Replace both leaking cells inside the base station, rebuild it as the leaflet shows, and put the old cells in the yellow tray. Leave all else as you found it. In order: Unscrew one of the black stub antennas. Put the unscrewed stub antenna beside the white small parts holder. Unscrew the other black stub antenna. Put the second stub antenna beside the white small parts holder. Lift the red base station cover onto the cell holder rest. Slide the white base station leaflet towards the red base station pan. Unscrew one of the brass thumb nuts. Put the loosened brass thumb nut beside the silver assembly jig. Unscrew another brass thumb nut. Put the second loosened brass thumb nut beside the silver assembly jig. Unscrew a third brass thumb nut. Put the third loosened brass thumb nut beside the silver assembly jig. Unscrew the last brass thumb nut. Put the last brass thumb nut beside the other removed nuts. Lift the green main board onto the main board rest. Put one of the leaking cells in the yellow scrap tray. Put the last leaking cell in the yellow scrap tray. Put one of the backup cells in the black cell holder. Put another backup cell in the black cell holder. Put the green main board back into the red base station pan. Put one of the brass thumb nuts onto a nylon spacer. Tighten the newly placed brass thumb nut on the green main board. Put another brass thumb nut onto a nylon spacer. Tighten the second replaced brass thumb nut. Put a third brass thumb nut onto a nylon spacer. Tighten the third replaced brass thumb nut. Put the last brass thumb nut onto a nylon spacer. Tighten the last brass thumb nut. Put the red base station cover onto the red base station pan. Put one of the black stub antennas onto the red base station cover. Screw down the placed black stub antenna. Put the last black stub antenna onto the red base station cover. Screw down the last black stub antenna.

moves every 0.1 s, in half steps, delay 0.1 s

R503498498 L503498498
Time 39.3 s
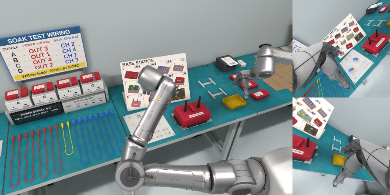C540 R619685490500600500492500600104t509490633i525612635m507613635r489613631e709642466 L503667450500600500508500400104t509510633i525388635m506387635r489387631e483676364

hold
Rr500489501
Rr499455493
Ri501500500r499437468
Rr500448443
Rr500477451
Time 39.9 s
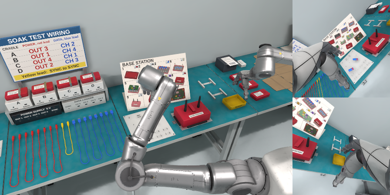C540 R619685490500600500492500600104t509490633i525612635m507613635r488554610e709642466 L503667450500600500508500400104t509510633i525388635m506387635r489387631e483676364

Rr501496474
Rr501501492
hold
Lt501495501i500497499m500499500
Lt504473505i501484493m500490499r500496499
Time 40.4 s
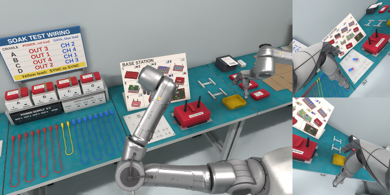C540 R619685490500600500492500600104t509490633i526612635m507613635r489544571e709642466 L503667450500600500508500400104t509510633i525387635m506387635r489387631e483676364

Lt511435500i503469481m499475495r498487496
Lt517408479i503465474m499463487r495468484
Lt517417465i503475479m498462478r494469482
Lt511450470i501488488m499479486r495474480
Li501495494m499490491r497490491
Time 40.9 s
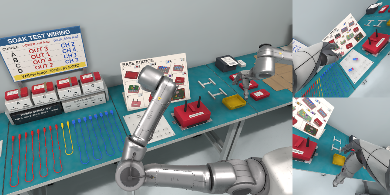C540 R619685490500600500492500600104t509490633i526612635m507613635r489544571e709642466 L503667450500600500508500400046t527408614i528350610m505343618r483353615e483676364

Lt502493493m500498498r499497497
Lt500499497i502506505m500524515r500514511
Lt499505499i503514512m500586517r503563522
Lt498513501i502525516m501613475r507604491
Lt497516500i502518511m501582437r507591446
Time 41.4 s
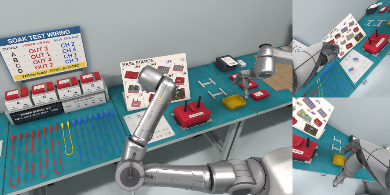C540 R619685490500600500492500600104t509490633i526612635m507613635r489544571e709642466 L503667450500600500508500400002t530400602i531363622m504401636r483391630e483676364

Lt499510499i501511505r505544436
Lt499505498i501503501
Lt500503499i500501500
Rt500502501i500499500 Lt500501497i500499499m500500498r500499497
R494498499t501506501i500496501m500496500 Lt500501499m501500498
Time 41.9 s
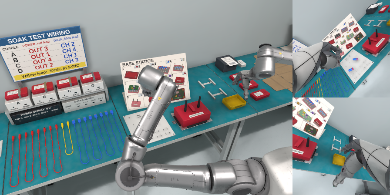C540 R619685490500600500492500600104t509490633i526612635m507613635r489544571e709642466 L503667450500600500508500400000t527415602i531385634m505457572r489460564e483676364

R483498501t501509501i500493500m500493500 Lt500500501i500497498m501500498
R483498501t502510500i500491500m500490500 Lt500500501m500500498
R492498499i500490500m500490500 Lm500500498
R500498497i500490500m500489500
Rt500502499i500490500m500489500
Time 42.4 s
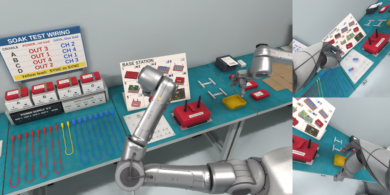C540 R616685490500600500492500600079t511502634i526597636m506599635r489544571e706642466 L503667450500600500508500400000t527415603i530386634m506456570r489459563e483676364

Rt501505500i500490500m500489500
Rt501509500i500490500m500490500
Rt502510500i500489500m500490500
R503496498t502511500i500489500m500489500
Rt502511500i500489500m500489500
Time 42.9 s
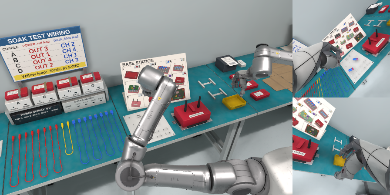C540 R616685490500600500492500600054t512512634i526582636m506583635r489544571e706642466 L503667450500600500508500400000t527415603i530386634m506456570r489459563e483676364

Rt502510500i500489500m500489500
Rt502510500i500494500m500495500
Rt502510500i500495500m500495500
Rt500504500m500499500
Rt501516496i499489497m500489497r500500499
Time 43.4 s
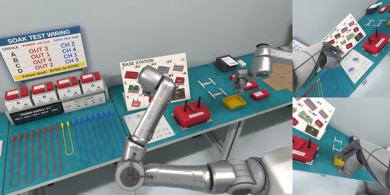C540 R616685490500600500492500600025t515529634i526569636m506570635r489544571e706642466 L503667450500600500508500400000t527415603i530386634m506456570r489459563e483676364

Rt500500501i500499500m500498500r501500500
R503498498t500501501r500500501 L502496499
R503488498t500508498i499498499m500497499r500500499e498492501 L502486499e500488500
R503472498t500501500i500502500m500501500r500500501e498476501 L503470498e500472500
R503454498e497460500 L504454495e500458500
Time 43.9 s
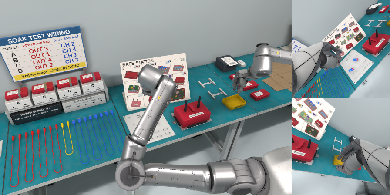C540 R617682490500600500492500600010t517538633i525564634m506565634r489544571e706639466 L503664450500600500508500400000t527415603i530386634m506456570r489459563e483674364

R503444498r500500501e497454500 L502444496e500448500
R503444498e497454500 L503444498e500446500
R502452499e496456501 L503452498e500450500
R502458499e497460502 L502456499e500456500
R502458499e497460502 L502456499e500458500
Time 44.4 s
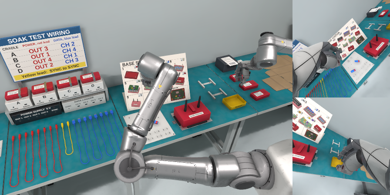C540 R617669490500600500492500600019t516533634i526568635m506568635r489544572e706627466 L503652450500600500508500400000t527415603i530386634m506456570r489459563e483661364

R503464498e500462503 L503464498e500464500
R503478498e500476503 L503478498e499478498
L503492498
hold
hold
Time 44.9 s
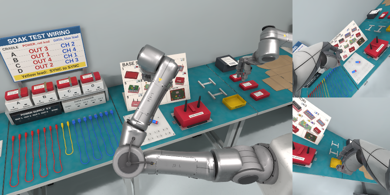C540 R617665490500600500492500600019t516533634i526568635m506568635r489544572e706622466 L503647450500600500508500400000t527415603i530386634m506456570r489459563e483656364

hold
hold
B500504504
R503498498 B501513514
B502525528
B502536540
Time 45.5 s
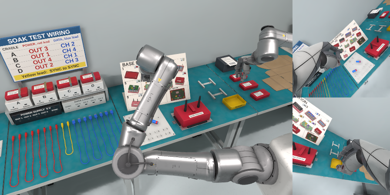C540 R611664490500600500489500599019t516533634i526568635m506568635r489544572e696621469 L498646446500600500511500401000t527415603i530386634m506456570r489459563e478656357

B502546551
B502553559
B501559566
B501561569
B501562569
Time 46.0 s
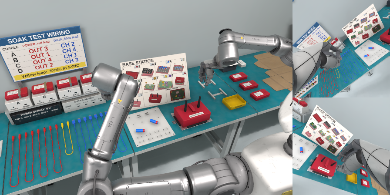C540 R556665478500600500469500595019t516533634i526568635m506568635r489544572e642621475 L455647413500600500531500405000t527415603i530386634m506456570r489459563e452657320

B502559566
B502554560
B502546552
B501537541
B501526529
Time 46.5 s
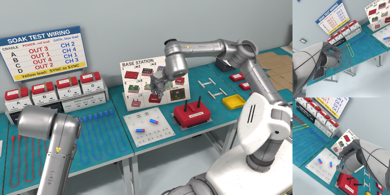C540 R503664454501600500450500586019t516533634i526568635m506568635r489544572e592621471 L418647368501600500550500414000t527415603i530386634m506456570r489459563e437656280

B501514516
hold
hold
hold
hold
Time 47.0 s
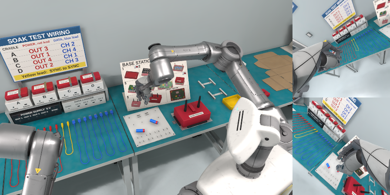C540 R495664449500600500446500584019t516533634i526568635m506568635r489544572e585622469 L413647360500600500554500416000t527415603i530386634m506456570r489459563e435656274

hold
hold
hold
hold
hold
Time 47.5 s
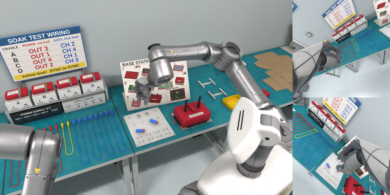C540 R494664448500600500446500584019t516533634i526568635m506568635r489544572e584621469 L412647359500600500554500416000t527415603i530386634m506456570r489459563e435656274

hold
hold
R502500496498500501500
R503502490492502503500
R501504482485506507500e501502502
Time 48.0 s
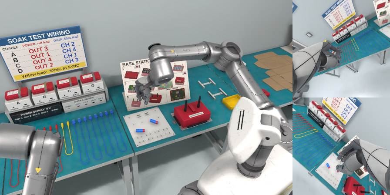C540 R494665448500600499446501584019t516533634i526568635m506568635r489544572e584622469 L412647360500600500554500416000t527415603i530386634m506456570r489459563e435656274

R498506471479510512500e506498501
R498506461471512515500e508500504
R498504451459516516500e509506505
R496502442451522518500e511506507
R495498435442528517500e513508507
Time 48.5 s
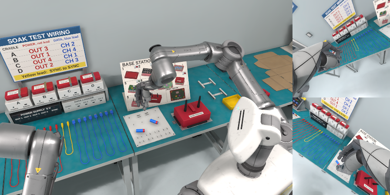C540 R492666439489597478453514587019t516533634i526568635m506568635r489544572e586622470 L413647360500600500554500416000t527415603i530386634m506456570r489459563e435656274

R495490431434534516500e516506508
R495482428425542515500e517508509
R495470428416550512500e521510511
R493456432406556507500e524510512
R490446442399562500500e524512512
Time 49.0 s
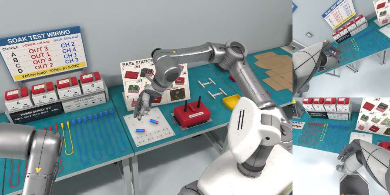C540 R488661418457560433481566572019t516533634i526568635m506568635r489544572e592623472 L413647360500600500554500416000t527415603i530386634m506456570r489459563e435656274

R489436456393568492500e524512512
R485428474385574485500e528514514
R481420492377578479500e530512512
R477416516369582475500e533508510
R473414541362584473500e536504507
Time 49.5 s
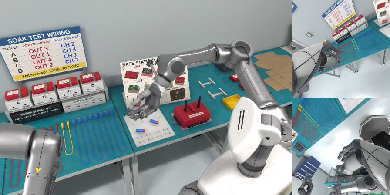C540 R481640410415501447512598482019t516533634i526568635m506568635r489544572e600623474 L413647360500600500554500416000t527415603i530386634m506456570r489459563e435656274

R471420570358588471500e539498505
R473436599356590470500e542494503
R482460623357592472500
R496488645358594473500
R513514657362596478500
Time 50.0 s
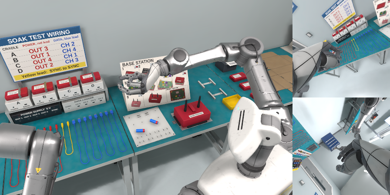C540 R474625437405512528473510404019t516533634i526568635m506568635r489544572e611619474 L413647360500600500554500416000t527415603i530386634m506456570r489459563e435656274

R534542661365600483500
R553564656373602487500
R574582648383604489500e539492495
R594594635394606491500e537486492
R612598615407608494500e535484490
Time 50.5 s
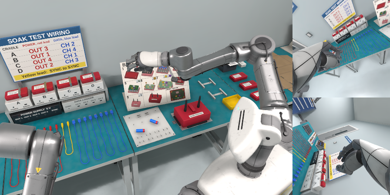C540 R487643478450574545416446495019t516533634i526568635m506568635r489544572e623617473 L413647360500600500554500416000t527415603i530386634m506456570r489459563e435656274

R625602596419606494500e529490492
R632600575433602491500e527490492
R634592556444596490500e524490492
R633580538456588489500e521490491
R627570523466580486500e515492493
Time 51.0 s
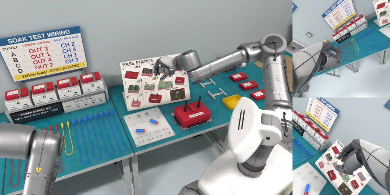C540 R521669497482597516455477586019t516533634i526568635m506568635r489544572e632615470 L413647360500600500554500416000t527415603i530386634m506456570r489459563e435656274

R617558513473572485500e511492494
R600546506481560485500
R586534499486548485500
R569524497490538487500
R548516496494526492500
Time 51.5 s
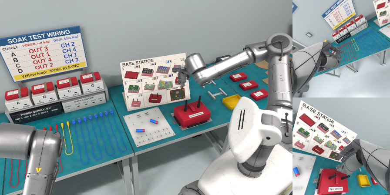C540 R547682499497600502506498600019t516533634i526568635m506568635r489544572e637615469 L413647360500600500554500416000t527415603i530386634m506456570r489459563e435656274

R528508496496516495500
R513504497
hold
hold
R503498500
